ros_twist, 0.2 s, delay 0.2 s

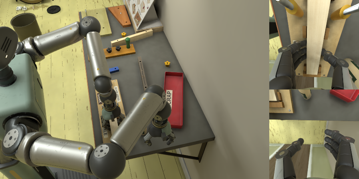R 561 -271 161, 0 2 -100, 100 -1 0, 60, tips 0 -39 145, 23 38 147, 0 38 147, -23 38 147. L 408 -39 38, 0 1 -100, 99 -10 0, 34, tips 0 26 144, 23 -26 146, 0 -26 146, -23 -26 146. Base. Camera 340 -758 1132, 17 63 -76, 95 -31 -5

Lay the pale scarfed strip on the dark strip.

right_twist: {linear: {x: 0.000, y: 0.000, z: 0.000}, angular: {x: 0.00, y: 0.00, z: 0.00}}
right_gripper: {position: 0.060}
right_thumb: {thumb_x: 0.000, thumb_y: 0.000, thumb_z: 0.000}
right_index: {index_x: 0.000, index_y: 0.000, index_z: 0.000}
right_middle: {middle_x: 0.000, middle_y: 0.000, middle_z: 0.000}
right_ring: {ring_x: 0.000, ring_y: 0.000, ring_z: 0.000}
left_twist: {linear: {x: 0.000, y: 0.000, z: 0.000}, angular: {x: 0.00, y: 0.00, z: 0.00}}
left_gripper: {position: 0.040}
left_thumb: {thumb_x: 0.000, thumb_y: 0.013, thumb_z: 0.002}
left_index: {index_x: 0.000, index_y: -0.014, index_z: 0.002}
left_middle: {middle_x: 0.000, middle_y: -0.013, middle_z: 0.002}
left_ring: {ring_x: 0.000, ring_y: -0.013, ring_z: 0.002}
cmd_vel: {linear: {x: 0.000, y: 0.000}, angular: {z: 0.00}}
